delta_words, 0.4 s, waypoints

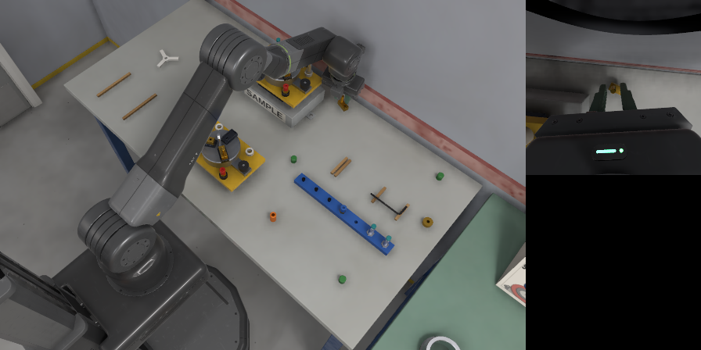R 223 1031 852, 15 97 21, 84 -1 -54, 24. Base. Camera 1068, -1 87 49, 100 1 0

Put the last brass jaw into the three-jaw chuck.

R down 6 tipaway 1 cw 1 close 24 B500500500
